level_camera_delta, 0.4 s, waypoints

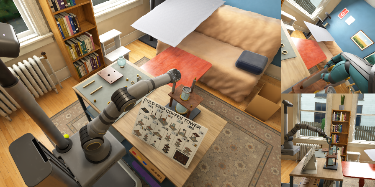R 215 753 773, 10 98 19, 42 -22 88, 13, tips 13 26 105, 17 52 105, 3 51 105. Base. Camera 1063, -1 75 66, 100 1 0

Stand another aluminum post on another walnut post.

R499500499498500501487t500514495i500492497m501494497 B500500500
